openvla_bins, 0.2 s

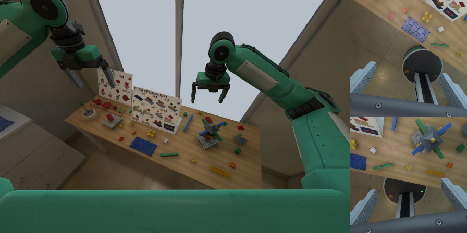R 139 -72 510, 0 64 77, 100 0 0, 110. L -286 -117 421, 0 64 77, 100 0 0, 110. Base. Camera 827, 0 -64 -77

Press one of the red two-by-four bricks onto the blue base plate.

127 127 129 128 128 128 255 127 127 129 128 128 128 255 152 142 140
